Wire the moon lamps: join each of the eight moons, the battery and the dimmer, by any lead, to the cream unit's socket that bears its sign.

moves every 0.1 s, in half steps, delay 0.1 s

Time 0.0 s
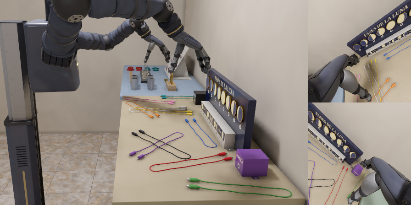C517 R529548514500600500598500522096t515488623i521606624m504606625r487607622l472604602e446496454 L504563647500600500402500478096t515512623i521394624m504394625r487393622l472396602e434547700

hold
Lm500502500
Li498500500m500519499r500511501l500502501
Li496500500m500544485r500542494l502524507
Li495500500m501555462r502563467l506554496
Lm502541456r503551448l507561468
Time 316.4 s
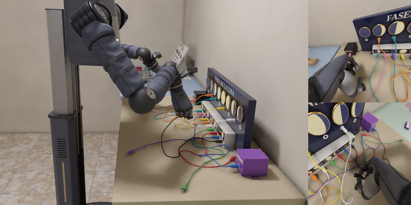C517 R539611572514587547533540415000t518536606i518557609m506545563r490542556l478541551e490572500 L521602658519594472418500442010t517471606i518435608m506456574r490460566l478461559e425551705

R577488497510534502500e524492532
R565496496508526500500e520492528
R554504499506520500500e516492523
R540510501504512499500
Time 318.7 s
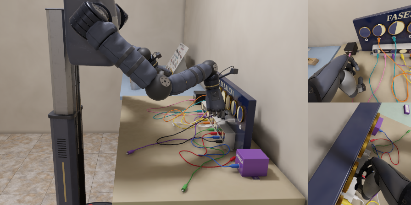C517 R576610572527583549504550413000t518536606i519557609m506545562r490543556l478542551e504565517 L520602658519594472418500442010t517471606i518435608m506456574r490460566l478461559e425551705

R513500502500508506500
R516498502500512506500
R520498501500514506500
R524500502500512506500
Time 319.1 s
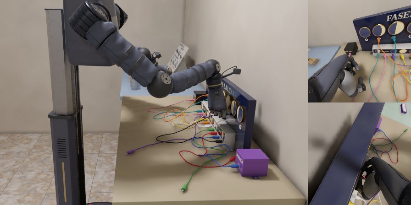C517 R578610573527584548498550413000t517536606i519557609m506545562r490543556l478542551e505564520 L520602658520594472418500442010t517471606i518435608m506456574r490460566l478461559e425551705

R528500501500508506500
R530500499
R528500501500502500500
R528500501
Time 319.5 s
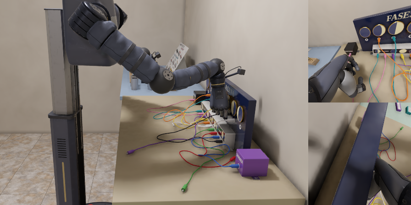C517 R580610573526585546490549414000t514537605i518558609m506545562r490543556l478542551e508561524 L520602658520594472418500442010t517471606i518435608m506456574r490460566l478461559e425551705

R523500501
R517500501500496497500
R511500500502494496500e500498486
R506500500502494496500
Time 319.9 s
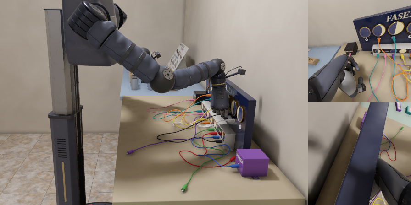C517 R580610573527585545491549413000t513537605i518558609m506545562r490543556l478542551e508561524 L520602658520594472418500442010t517471606i518435608m506456574r490460566l478461559e425551705

R503500500500494497500
R503500500
hold
hold
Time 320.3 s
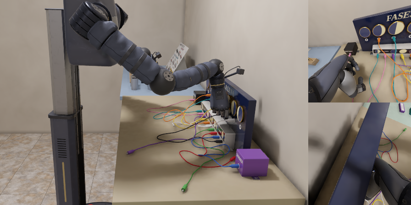C517 R580610573527584547495550413000t514537605i519558609m506545562r490543556l478542551e507562521 L520602658519594472418500442010t517471606i518435608m506456574r490460566l478461559e425551705

R501500501
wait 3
R500500500
hold
L500500500
hold
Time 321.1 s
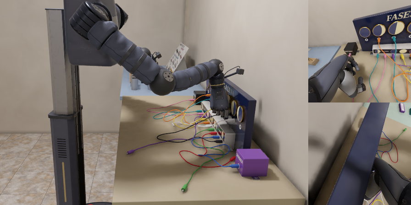C517 R580610573527584547495550413000t515537605i519558609m506545562r490543556l478542551e507562521 L520602658519594472418500442010t517471606i518435608m506456574r490460566l478461559e425551705

Rt504519488i504479484
R503500500t502508496i502491495
R504500502t500499500i500501500
Rt500498500i499502500
Rt500496501i499503500
Rt500495501i499503500
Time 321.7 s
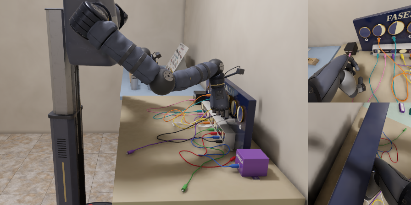C517 R580610573527584547495550413002t515535605i518560610m506545562r490543556l478542551e507562521 L520602658519594472418500442010t517471606i518435608m506456574r490460566l478461559e425551705

Rt501491502i499508499m500499505r500499502l500499501
Rt502495500i499506498m500499506r500498506l500498505
Rm500500506r500499504l500499504
Ri500500499m500500506r500499507l501499506
